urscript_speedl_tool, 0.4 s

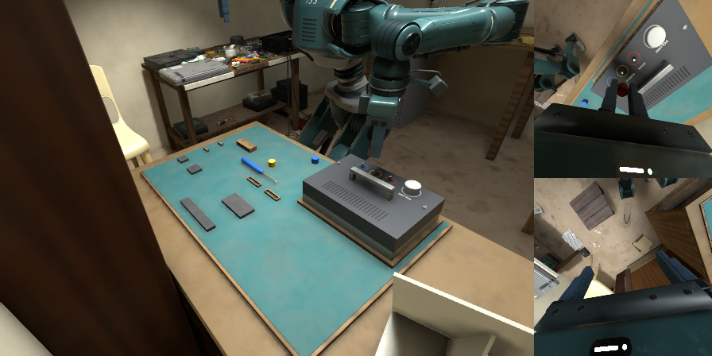R -167 170 1270, 0 100 0, 24 0 -97, 110. L 206 337 555, -1 100 0, -40 -1 -92, 19. Base. Camera 477, -4 58 81, 100 6 0

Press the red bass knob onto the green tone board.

speedl(in_tool([0.000, 0.000, 0.000, 0.00, 0.00, 0.00]), a=5) # right
rq_move(0) # right
speedl(in_tool([0.085, 0.027, 0.067, -0.02, 0.00, -0.41]), a=5) # left
rq_move(235) # left
set_base([0.000, 0.000, 0.000])
